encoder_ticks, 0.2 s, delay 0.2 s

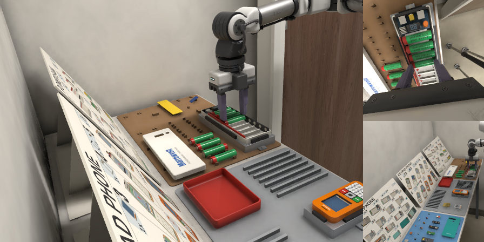R joints 97 94 -93 129 -89 85 -83, 552 -204 56, -1 0 -100, -91 -42 0, 52. Torso joints 610. Base. Camera 670 556 405, 3 -90 -43, -99 2 -10
3156,3119,986,3513,1041,3015,1100,52,610,0,0,2048

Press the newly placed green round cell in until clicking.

3154,3113,972,3512,1028,3009,1100,52,610,0,0,2048
